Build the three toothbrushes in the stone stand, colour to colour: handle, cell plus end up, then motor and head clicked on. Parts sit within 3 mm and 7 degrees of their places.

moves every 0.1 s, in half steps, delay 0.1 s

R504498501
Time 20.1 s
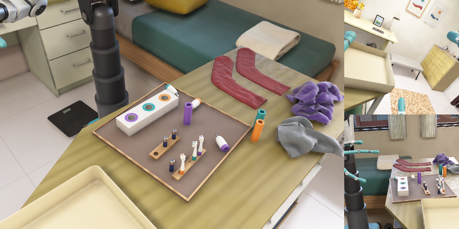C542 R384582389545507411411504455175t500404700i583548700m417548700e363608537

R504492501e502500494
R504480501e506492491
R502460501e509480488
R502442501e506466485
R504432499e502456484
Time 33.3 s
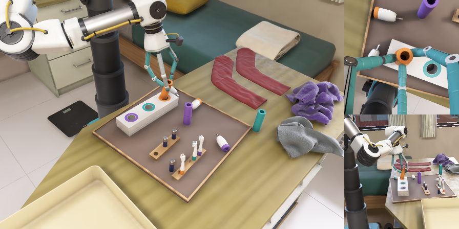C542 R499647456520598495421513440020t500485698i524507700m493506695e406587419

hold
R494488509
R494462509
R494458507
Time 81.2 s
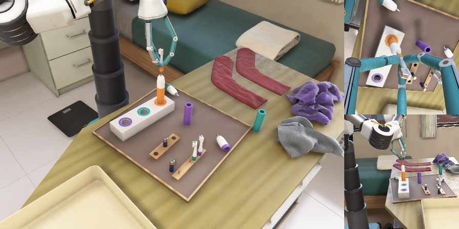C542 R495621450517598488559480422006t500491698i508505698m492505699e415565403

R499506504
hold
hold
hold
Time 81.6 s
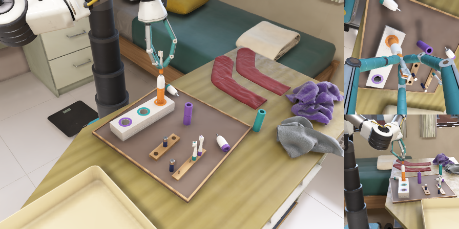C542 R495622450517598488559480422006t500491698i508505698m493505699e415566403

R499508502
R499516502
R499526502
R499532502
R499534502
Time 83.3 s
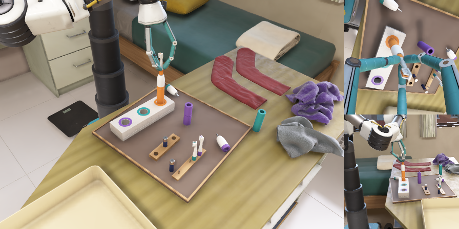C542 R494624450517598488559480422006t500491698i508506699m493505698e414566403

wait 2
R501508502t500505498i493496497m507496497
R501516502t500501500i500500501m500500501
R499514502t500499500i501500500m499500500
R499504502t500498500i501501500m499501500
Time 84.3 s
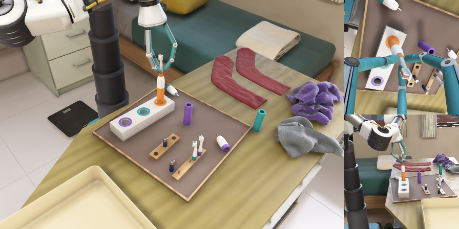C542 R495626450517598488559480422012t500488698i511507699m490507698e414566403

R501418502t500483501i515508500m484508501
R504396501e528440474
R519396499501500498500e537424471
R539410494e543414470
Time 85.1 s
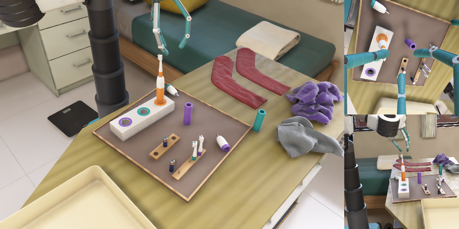C542 R504605448519597488559479422051t500468699i528516699m472516700e425551399

R638540471501500490500
R636548471499500489500
R634556472499500489500
R634562472499498489500
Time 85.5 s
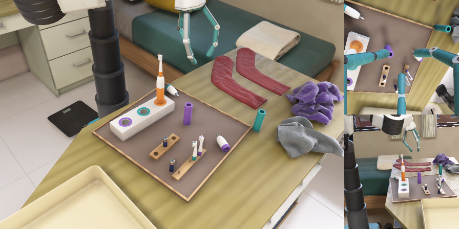C542 R525610443523597489558477422051t500468699i528516699m472516700e435552402

R632564473499498489500
R632568473499498489500e560526547
R630570473499500489500e562528554
R628574472499500489500
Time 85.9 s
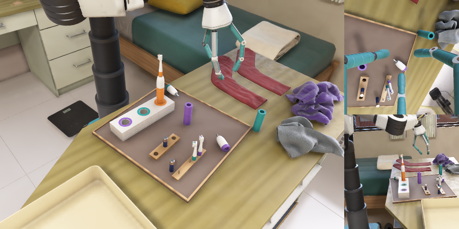C542 R546620438528595489558474422051t500468699i528516699m472516700e446554409

R625576474499500489500
R621578475499500489500
R608576477499500489500
R590570481499498489500
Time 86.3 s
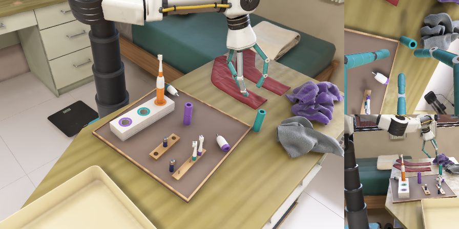C542 R566632433532594489557472422051t500468699i528516699m472516700e457558418

R561560488
R537548493
R517530498
hold
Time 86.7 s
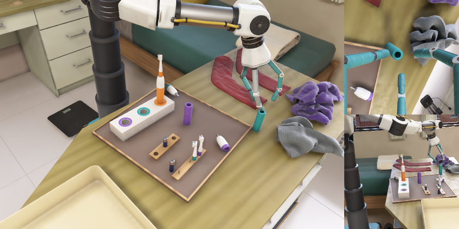C542 R578642430535593489556470423051t500468699i528516699m472516700e465560427

hold
hold
hold
R499526504500502500500t500502500i498499500m502499500
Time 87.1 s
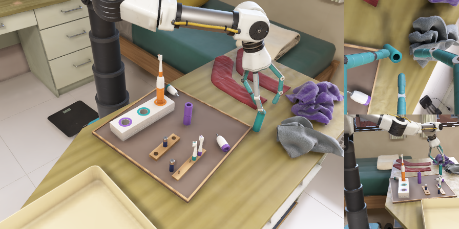C542 R579644430536593489556469423051t500468699i528516699m472516700e465560428

R499550504t500508500i493496500m507496500
R499564504t500511500i490494500m510494500
R501558504t500511500i490494500m510494500
R501538502t500501500i499500500m501499500
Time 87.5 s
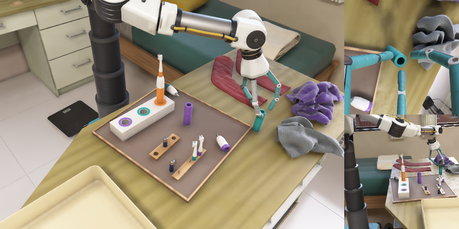C542 R579651430536593489555469423033t500478699i520511699m480511700e466562431

R499520502t500505499i494497499m507496498
Rt500511497i486492496m515492495
Rt500517495i479487492m522488492
Rm519489492
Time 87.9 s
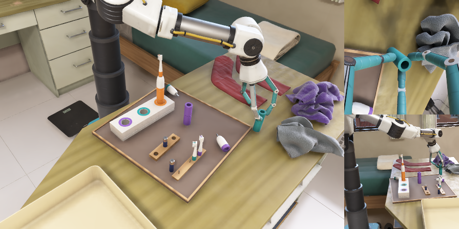C542 R579655430536593489555469423023t500482699i516509699m485509699e467564433

Ri481489492
R499496504i481490493m518488493
R495482503
R487464503
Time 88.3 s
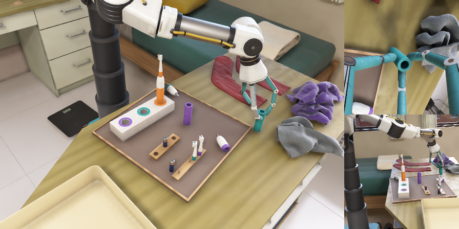C542 R579655430536593489555469423021t500483698i516509699m486509698e467564433

R464440505501502502500e463496455
R434424505503506505500
R407414508503508505500
R390410508503508505500
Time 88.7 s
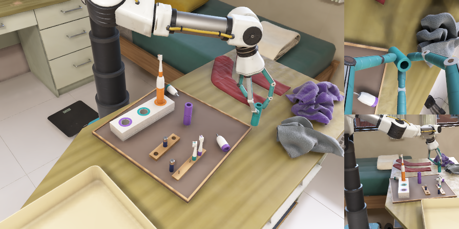C542 R573646431535593489554470422021t500483698i515509699m486508699e462563427

R380412509502508507500
R375414510504508507500
R373418509504508507500
R371422511504508507500
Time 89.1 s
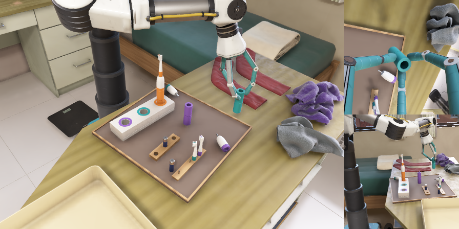C542 R555633432532594489552473419021t500483698i515509699m486508699e448561414

R369428510504508509500
R368432512504510509500i481491492m518488492e414482452
R366436511504510509500e412484458
R364442511504510507500
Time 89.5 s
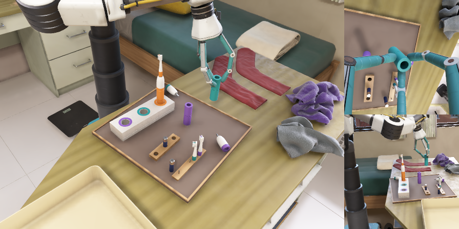C542 R535622433529595489549476416021t500483698i515509698m485508699e435558405

R360450512502508507500
R358458511502508507500
R354472512502508509500i483490493m519489492
R354486510504508509500
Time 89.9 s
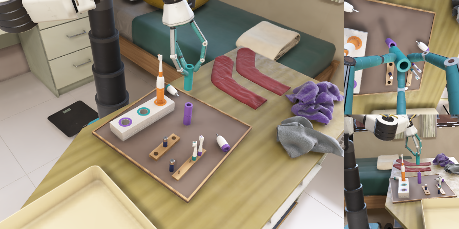C542 R513615434526596489545478414021t500483698i514509698m485508699e420555399

R358512511504508509500
R367538510502510509500
R387570511502510507500
R409596508502510507500
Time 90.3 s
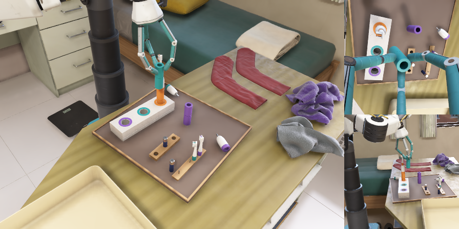C542 R491617435521597490542481411021t500483698i514509698m485508699e403554396

R438608508502508507500
R464608505502506507500
R480588505
R493566504501504504500
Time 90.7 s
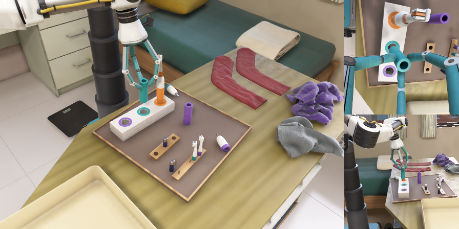C542 R481634436518598490539484409021t500483698i514509698m485508699e392558399

R497538505
hold
hold
hold
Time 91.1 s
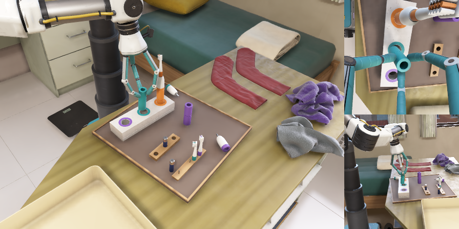C542 R480640436516598490538485409021t500483698i514509698m485508699e392561400

hold
R499502504492500492500
R499506504485500486500
R498508506485500486500
R498510506
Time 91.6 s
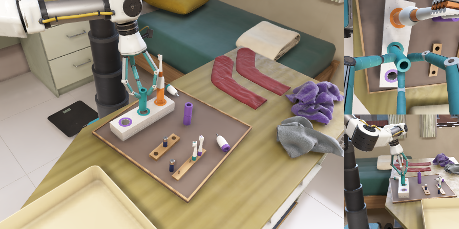C542 R481641436519597488537481409021t500483698i514509698m485508699e391562401

R499512504495500497500
R499514502
R501510502
Ri483490494m520489492
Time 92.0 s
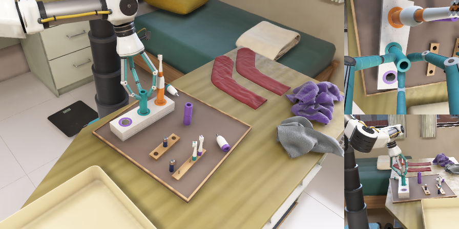C542 R481643436522596483536476410021t500483698i514509698m485508699e390563401

hold
hold
hold
R499510502
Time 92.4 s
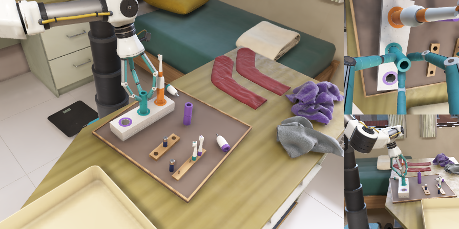C542 R481644436522596483536476410021t500483698i515509698m486508699e390563401

R499520502
R499530504
R499530504
R499522504
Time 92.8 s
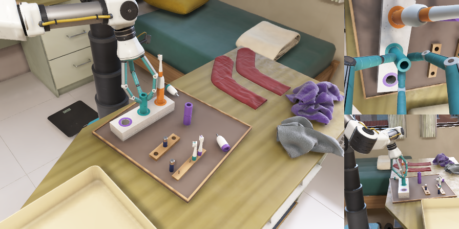C542 R481646436522596483536476410021t500483698i515509698m486508699e390564402

hold
hold
hold
hold
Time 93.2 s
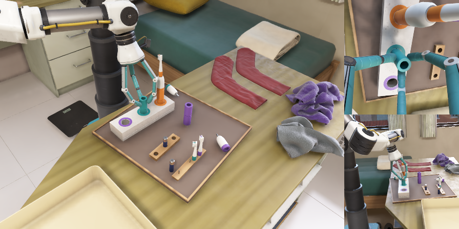C542 R481649436522596483536476410021t500483698i515509698m486508699e390565403

R499500502t500510497i486493495m514491494
Rt500504499i495498499m505497498
Rt500499500i501500500m499500500
R501496502t500499500i501500500m499501500
R501480502t500498500i502500500m499501500
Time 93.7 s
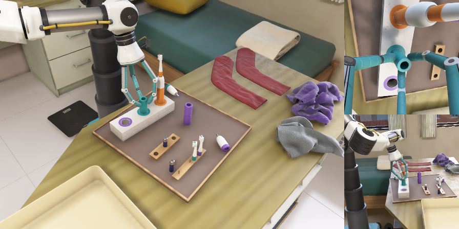C542 R481650436523596483536476410024t500482699i516510699m484509699e389565403

R501458502t500498500i502501500m499501500
R505438495502508501500t500494500i505503500m495503500
R513432483504516499500t500494500i505503500m494503500
R529446456508528500500i504503500m495503500
